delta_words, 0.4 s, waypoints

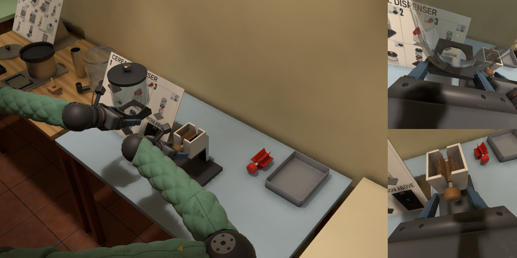R -79 959 1005, 53 62 58, 73 0 -68, 66. L -243 862 1078, 58 51 64, 74 0 -67, 90. Base. Camera 1117, -1 65 76, 100 2 0

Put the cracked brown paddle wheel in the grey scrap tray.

R right 1 away 1 tipaway 0 close 40 L up 1 tipaway 0 close 16 B500500500
